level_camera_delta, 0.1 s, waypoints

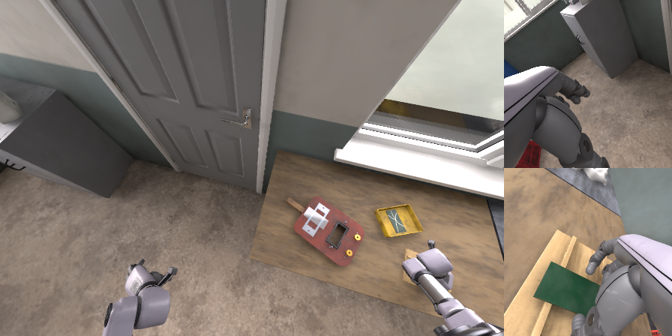R 739 927 -26, 5 100 2, 86 -4 -51, 36, tips 15 11 113, 24 81 114, 5 44 71, -11 41 63, -27 39 57. L -349 774 -18, -5 99 12, 92 9 -39, 96, tips 15 12 123, 26 -105 124, 5 -106 125, -16 -106 122, -40 -102 103. Base. Head -15 63. Camera 953, 0 89 45, 100 0 0

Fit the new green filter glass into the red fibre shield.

R500480500499500501501t500500500i500500500m500500502r500499502l500499501 L500500500 B500500500 E503500
